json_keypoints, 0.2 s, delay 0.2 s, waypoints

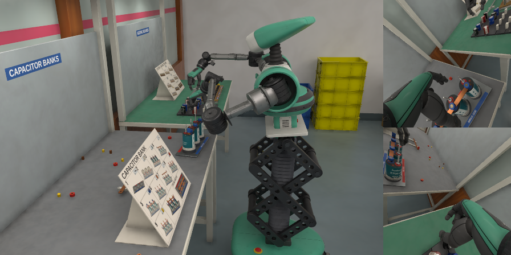R 524 -497 223, 1 0 -100, 76 65 1, 16, tips 15 25 124, 15 69 125, 6 44 74, -10 40 66, -21 39 59. L 427 -84 206, 0 -1 -100, -87 48 0, 94, tips 15 7 124, 24 -101 125, 6 -103 125, -10 -40 66, -21 -39 59. Base. Camera 134 1675 784, 18 -92 -36, -98 -18 -3
{"right": {"points": [522.0, -497.0, 343.3, 510.0, -508.9, 223.1, 537.5, -485.5, 223.5], "thumb": [15.3, 25.2, 124.1], "index": [15.2, 69.1, 125.2], "middle": [6.3, 43.7, 74.2], "ring": [-9.7, 40.1, 66.0], "little": [-21.2, 39.3, 59.1]}, "left": {"points": [427.7, -83.3, 325.7, 377.4, -56.5, 205.7, 477.2, -111.8, 205.8], "thumb": [15.1, 6.7, 123.7], "index": [23.6, -101.1, 125.2], "middle": [6.1, -103.5, 125.1], "ring": [-9.6, -40.4, 65.9], "little": [-21.0, -39.4, 59.3]}, "base": [0.0, 0.0, 0.000]}

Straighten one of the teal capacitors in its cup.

{"right": {"points": [522.3, -496.9, 343.2, 510.1, -508.9, 223.1, 537.7, -485.2, 223.4], "thumb": [15.1, 25.0, 124.1], "index": [15.0, 68.9, 125.2], "middle": [6.1, 43.9, 73.7], "ring": [-9.8, 40.1, 65.5], "little": [-21.0, 39.3, 59.2]}, "left": {"points": [454.8, -60.1, 291.7, 407.7, -43.6, 171.8, 501.0, -78.7, 171.7], "thumb": [15.1, -0.4, 124.6], "index": [23.6, -95.5, 125.5], "middle": [6.2, -95.8, 125.0], "ring": [-9.6, -40.6, 65.9], "little": [-21.0, -39.7, 58.8]}, "base": [-0.3, -0.4, 0.000]}
